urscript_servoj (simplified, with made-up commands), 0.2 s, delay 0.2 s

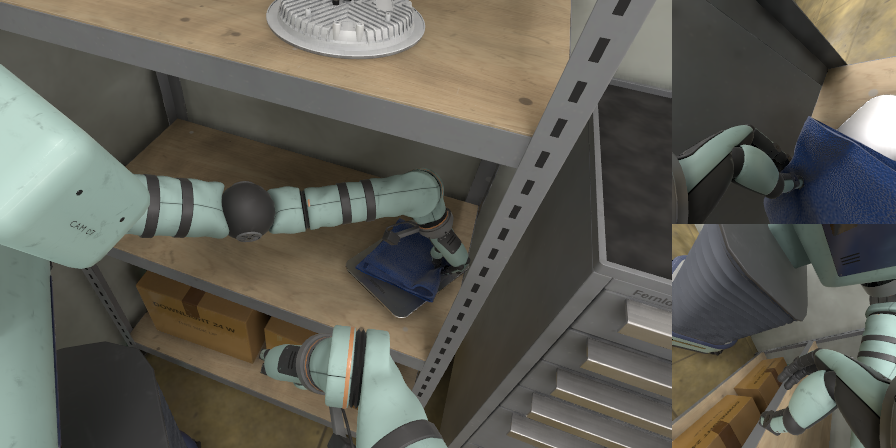R joints 102 60 -79 126 -91 57 101, 418 -21 154, 29 19 -94, -74 67 -9, 41, tips 12 13 104, 18 66 105, 3 66 106. L joints 83 15 -7 39 58 -76 -34, 775 105 56, 19 20 -96, -48 87 9, 3, tips 15 -26 105, 18 -42 106, 7 -41 107. Torso joints 71. Camera 325 -264 752, 32 59 -74, 91 -42 6
right: servoj([1.7805, 1.0484, -1.3797, 2.1995, -1.5803, 0.9888, 1.7568])
right: rq_move(127)
right: set_thumb([0.012, 0.013, 0.104])
right: set_index([0.018, 0.066, 0.105])
right: set_middle([0.003, 0.066, 0.106])
left: servoj([1.4528, 0.2664, -0.1263, 0.6746, 1.0166, -1.3315, -0.5848])
left: rq_move(245)
left: set_thumb([0.015, -0.026, 0.105])
left: set_index([0.018, -0.042, 0.106])
left: set_middle([0.007, -0.041, 0.107])
set_torso([0.071])

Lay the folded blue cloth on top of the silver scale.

right: set_thumb([0.013, 0.013, 0.104])
right: set_middle([0.004, 0.066, 0.106])
left: servoj([1.4406, 0.2675, -0.1263, 0.6977, 1.0171, -1.3412, -0.5749])
left: rq_move(255)
left: set_thumb([0.015, -0.053, 0.094])
left: set_index([0.016, -0.027, 0.098])
left: set_middle([0.004, -0.031, 0.101])
